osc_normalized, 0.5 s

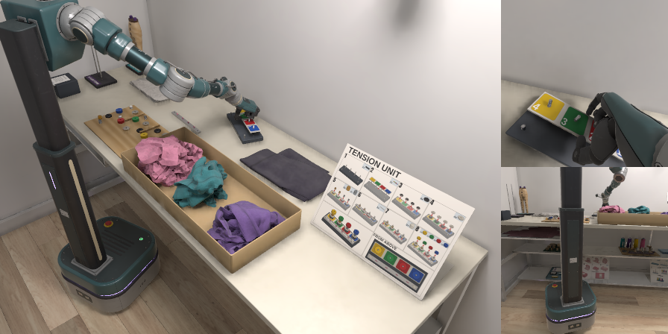R 538 -499 844, 12 14 -98, 74 -67 -1, 27, tips 16 19 107, 17 76 108, 6 45 63, -10 43 56, -22 42 51. Base. Camera -912 -1323 1827, 70 39 -60, 48 -88 0

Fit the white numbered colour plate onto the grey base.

[-0.005, 0.003, 0.004, 0.004, -0.005, 0.000, 0.41, -0.010, -0.065, 0.017, -0.007, 0.069, 0.021, 0.000, 0.000, 0.000, 0.000, 0.000, 0.000, 0.000, 0.000, 0.000, 0.000, 0.000, 0.000]
